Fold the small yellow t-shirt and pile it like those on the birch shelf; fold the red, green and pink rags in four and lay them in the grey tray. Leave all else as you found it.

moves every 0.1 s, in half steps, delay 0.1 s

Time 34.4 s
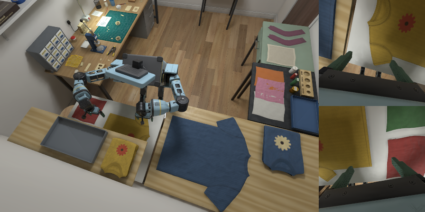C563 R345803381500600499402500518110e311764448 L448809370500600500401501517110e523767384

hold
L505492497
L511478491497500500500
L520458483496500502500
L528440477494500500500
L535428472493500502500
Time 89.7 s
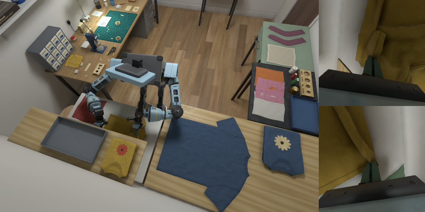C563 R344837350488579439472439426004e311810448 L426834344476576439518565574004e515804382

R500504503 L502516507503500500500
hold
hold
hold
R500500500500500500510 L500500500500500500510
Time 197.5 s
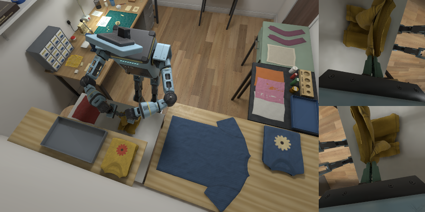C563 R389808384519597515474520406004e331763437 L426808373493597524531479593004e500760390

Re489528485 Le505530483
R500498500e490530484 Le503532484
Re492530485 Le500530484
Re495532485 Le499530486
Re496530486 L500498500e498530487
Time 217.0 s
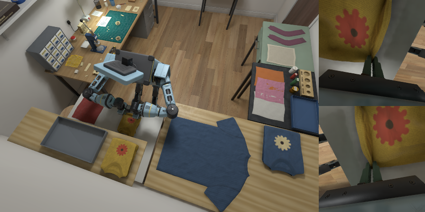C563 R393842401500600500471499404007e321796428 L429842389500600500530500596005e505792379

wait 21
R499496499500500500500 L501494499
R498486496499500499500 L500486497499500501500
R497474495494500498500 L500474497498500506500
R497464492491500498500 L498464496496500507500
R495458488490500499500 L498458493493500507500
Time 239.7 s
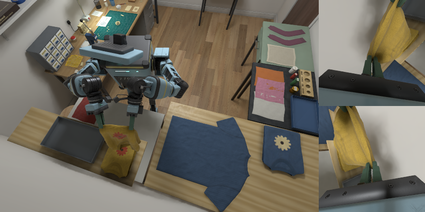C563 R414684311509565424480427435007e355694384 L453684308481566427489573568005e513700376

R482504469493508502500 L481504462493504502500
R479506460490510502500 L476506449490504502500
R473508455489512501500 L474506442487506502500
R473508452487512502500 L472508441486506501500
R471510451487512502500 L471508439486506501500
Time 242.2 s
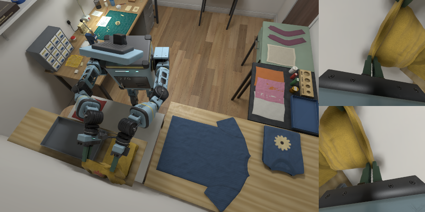C563 R395697273480537409471409469007e362705379 L431697261466537414492591541005e484710369

hold
hold
hold
hold
hold
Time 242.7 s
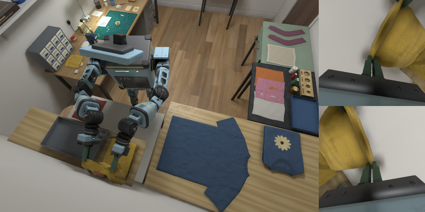C563 R395697273480537409471409469007e362705379 L431697261466537414492591541005e484710369

hold
hold
hold
hold
R496504496 L498504496
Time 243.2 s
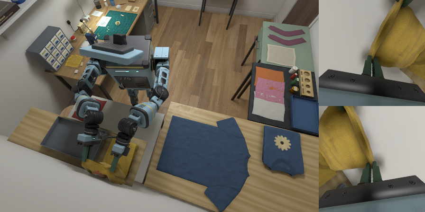C563 R395697273480537409471409469007e362705379 L431697261466537414492591541005e484710369

R494510492 L495510490
R494518489 L494518489
R494522489 L494522489
R497526495 L497526495500500500500
R500528503e483508498 L500528503
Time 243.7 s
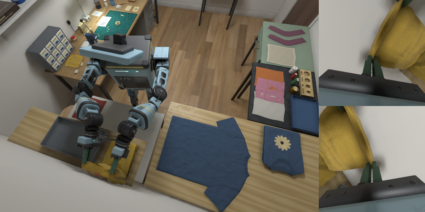C563 R393701270480537409471409469007e362708379 L430701259465537414493591541005e482712369

R504528511501500499500 L505530512503502500500
R505528518 L507528517
R506530521503500500500 L507530519503500500500e541520496
R506530521503500500500 L506528521501500499500
R507524522 L509526524501502499500
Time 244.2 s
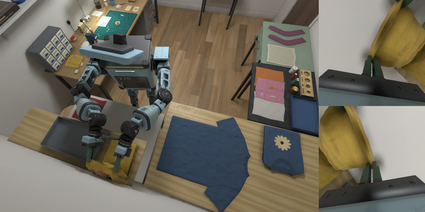C563 R395709275481539410470410468007e355711379 L431709263465538414493590543005e492718368

R507526525503500500500 L510528525503502500500
R509526526 L509526526503500500500
R509524526503500497500 L507524528504500498500
R507524528 L509526526
R507524528503498500500 L509526526
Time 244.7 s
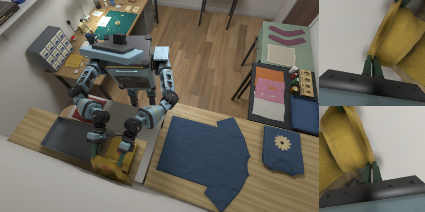C563 R397716282481541410469411466007e350715379 L434716270465541416494589545005e501725368

R509526526504498501500 L509526526503500500500
R510526525 L509526526504502498500
R509526526503500500500 L509524526503502497500
R507526525503500500500 L507526525503500497500
R507526525504500501500 L507526525
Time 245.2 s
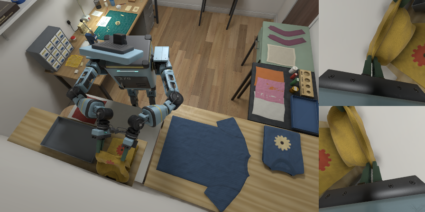C563 R399723289482543411470412463007e346718379 L436723278465543417496588548005e509729370

R509524526504500501500 L507524525503500497500
R507524525504500498500 L509524524504502498500
R506520521503500500500 L508520521
R504516514503500500500 L505516515501500499500
R505508510 L502510510
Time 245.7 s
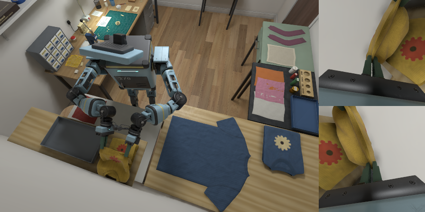C563 R401729295482545413470413461007e344721379 L438729283465545418497587549005e513733371

R502504504 L502504504
hold
hold
hold
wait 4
R503504505 L502504504
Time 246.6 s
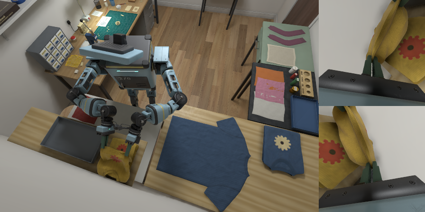C563 R401729295483546413470413460007e344721379 L438730284466546418498587550005e514733371

R504508511e497496500 L504508511
R507516517503500500500 L507516517503500500500
R507518522 L507520522503502500500
R507522525 L507522525503502500500
R507524525503500500500 L509524526
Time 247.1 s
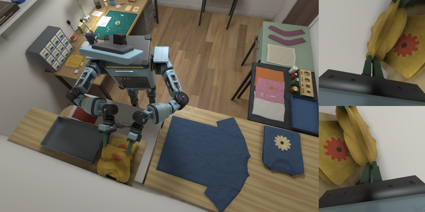C563 R403734300483547413470414459007e343722379 L439734289465547419498586551005e518736373

R509524526 L509524526501500499500
R509524526503500500500 L509526526503500497500e522506509
R509524526503500500500 L509526526
R507524528504500498500 L509524526504502498500
R507524528 L509524526
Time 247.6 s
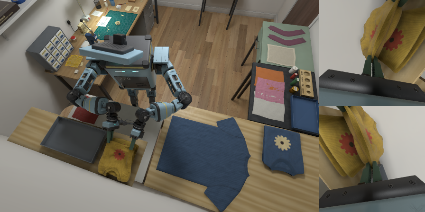C563 R405740307483550415469415457007e342726379 L441741296465549420499585553005e524739375

R509526526503498500500 L509524526504500498500
R509526526504498501500 L509526526
R509524526506500500500 L509524526503500497500
R507522525506500500500 L510522525503502497500
R507520522 L508520521503502497500
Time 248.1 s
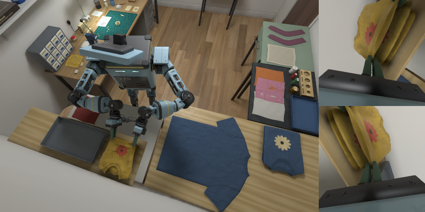C563 R407746314484552416470417454007e342728379 L444746302466552422501584555005e528741378

R505514515503500500500 L505516515
R502510510 L502510510501500499500
L502504504
hold
R500500500
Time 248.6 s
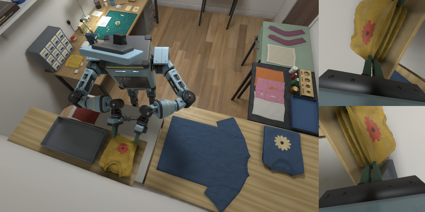C563 R408749317484554417470417452007e342730379 L445749305466553422502583556005e530743379

hold
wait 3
R500496500500500500519 L500496500500500500521
R500492500e500488500 L500494500
L500494500
hold
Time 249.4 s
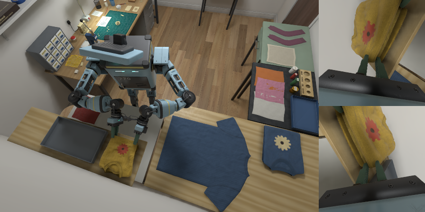C563 R408748317484554417470417452026e342729379 L445748305466553422502583556026e530742379

hold
hold
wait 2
R504498511 L504498511503500500500
R507496522 L507496522
R510490531503498500500 L510490531503500500500
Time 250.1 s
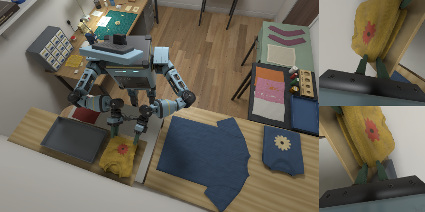C563 R408748318484554417470418452026e342729379 L445748307466554423502582557026e531742379

R511484536506498500500 L515486534504500498500
R509478535508498497500 L515478532508502497500
R506474529512498495500 L512472526512502495500
R503464521518498495500 L510464519517504493500
R503456518521496494500e499458504 L509456514519504493500
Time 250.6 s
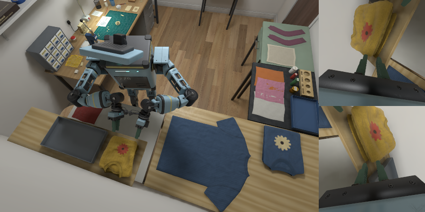C563 R410742327487561421469422445026e343725379 L448742315467561428505578563026e533736380

R499452513521496494500e493442507 L508454509521504494500
R498452506519496493500e494438510 L504454504519504493500
R496456499518498495500e496446510 L503456497518502492500
R493454493517498496500e502456507 L501452490515502492500
R491456486518498497500 L500456484515502492500
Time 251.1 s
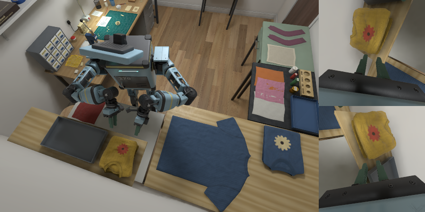C563 R410730329492574433467435432026e342711381 L450730316469574441512565575026e527725377

R489458482515496498500 L500458479515502492500
R489456479513496498500 L497456476512502492500
R487466478513498498500 L496464475511502494500
R490476481510500498500 L497474479507502495500
R493484486506500500500 L498484485505500497500
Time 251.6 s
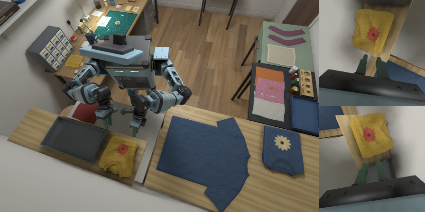C563 R407720324495582444468445423026e344706381 L449720311472583451517555582026e519717373

R498492493 L499492492
R500496497500500500500
hold
hold
R498502490
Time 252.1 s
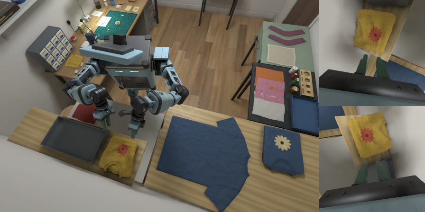C563 R406718323496584446468448421026e345705382 L449718309473584453518552583026e515714373

R497502479497500500496
R495506466
R495508458494500500497
R495512451494502500500
R495512448494502500496
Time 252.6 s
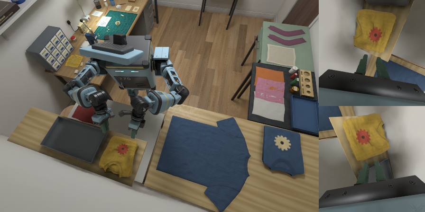C563 R405719316496583444468446423018e347706381 L449718309473584453518552583026e515715373

R494514447494500500500
R495516448493500499497
R494518449493502499500
R494518449493502499500
R495520451494500500500
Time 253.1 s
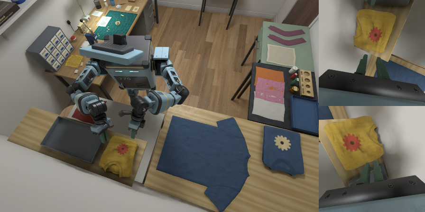C563 R404723300495579439466441426012e352709379 L449718309473584453518552583026e515714373

R495520451494500500500
R497522449
R497524449500500500503
R495528448500500500500
R495532451500500500495
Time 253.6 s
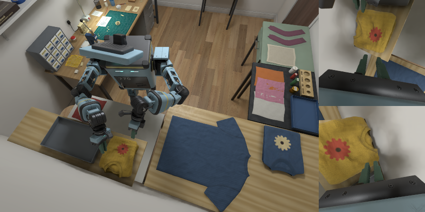C563 R403729287495578438466440428015e362712378 L449718309473584453518552583026e515714373

R496534459
R498534469
R499540477497500500500
R498544485
R498546490
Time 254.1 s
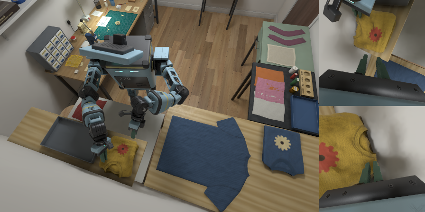C563 R403739277495578437466439428009e369717377 L449718309473584453518552583026e515715373

R499542492
R501534496e497512500
R500522500
R499512501
hold
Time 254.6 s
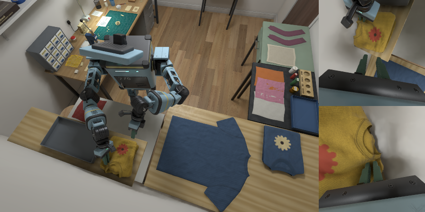C563 R402747276495577437466439428009e368720377 L449717309473584453518552583026e515714373

hold
L500500500
hold
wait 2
R500504497
R500510497
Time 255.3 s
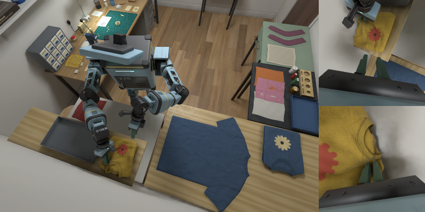C563 R402748276495577437466439428009e368720377 L449718309473584453518552583026e515714373

R500512497
R498510496
hold
hold
hold
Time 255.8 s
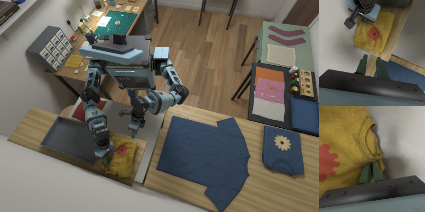C563 R402750275495577437466439428009e369721377 L449718309473584453518552583026e515714373

R500486503
R500470506
R502450513
R503438521500500500503
R501434533
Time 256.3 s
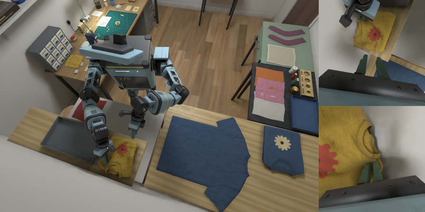C563 R403742277495577437466439428010e367717377 L449718309473584453518552583026e515714373

R501438544503500500503
R498444557504500501500
R496446565504498501504e444470509
R493454574504498501500
R492462578506500500505
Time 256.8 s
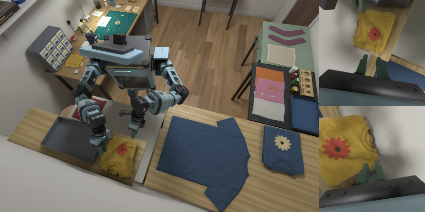C563 R402727292495579438467440427019e354710379 L449718309473584453518552583026e515715373

R493470577507500498500
R493476577508498499506
R495480581511498499500
R495482581510498498504
R495486575510500498500e470488513
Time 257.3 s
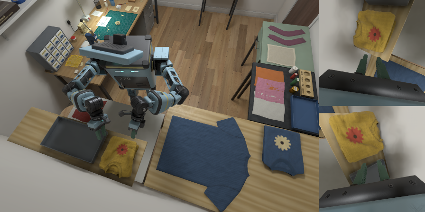C563 R400719313496583444468446423035e342707382 L449718309473584453518552583026e515715373

R496492568510500498500e471480515
R498494551e477478514
R498502533506498500500e484486510
R500498516e495486506
Re499496501
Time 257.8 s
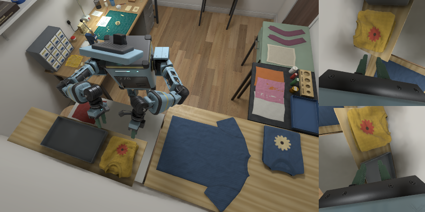C563 R399717327497585448468450420034e337703385 L449718309473584453518552583026e515715373

hold
R500500500
hold
B499497497
B498492491
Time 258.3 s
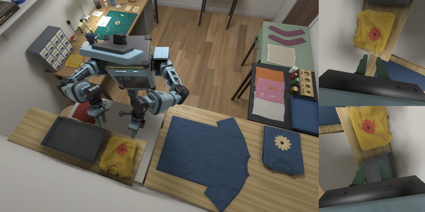C563 R398718328497586449468450419034e336703385 L449718309473584453518552583026e515715373

B496486485
B494480479
B492475474
B491471469
B490468466
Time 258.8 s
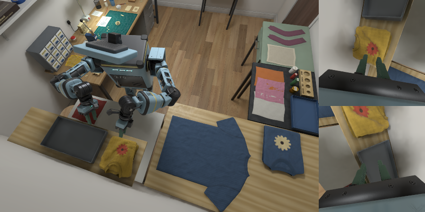C563 R376718335493586449461450422034e319703398 L425718312469584455525552582026e496715370

B489466463
B488465462
B488465462
B489465463
B490467464
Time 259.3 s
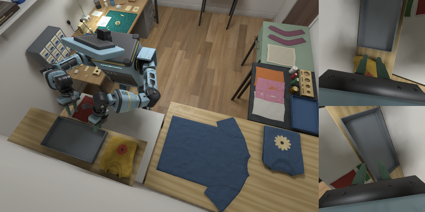C563 R341718352486586450450450429034e293703421 L386718322463584460536552577026e465714369

B491470467
B492473471
B493477476
B494483481
B496489487
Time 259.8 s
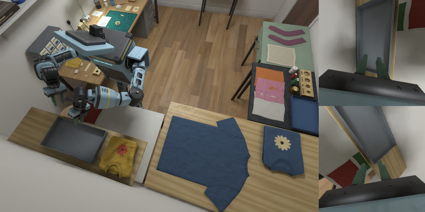C563 R318718366481586452444451434034e279703438 L360718332460584464544552573026e445715371

B498494493
hold
hold
hold
hold
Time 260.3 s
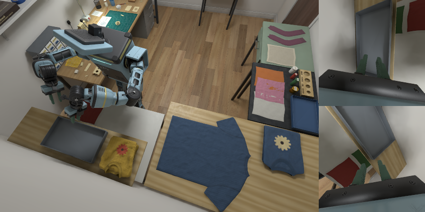C563 R315718368480586452443451435034e275703443 L356718334459584465545552573026e440715371

hold
R495508514504498498500 L501508520504498496500
R493518529510494495500 L504520541509496492503
R486532546515490492500e464506532 L501532565515496489500
R481542561519486487497e454508543 L501542584520494486505
